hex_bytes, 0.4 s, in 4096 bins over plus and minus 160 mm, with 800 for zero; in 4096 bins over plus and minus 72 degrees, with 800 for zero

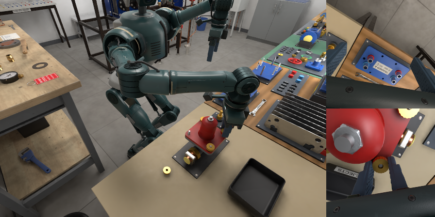R 226 454 389, 1 100 1, 16 -1 99, 26. L 237 333 760, 0 100 0, 43 0 90, 110. Base. Camera 1354, 1 67 74, 100 -1 0

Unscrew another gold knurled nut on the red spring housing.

8027FB7FE7F88007FAACD800800800800800800000800800800
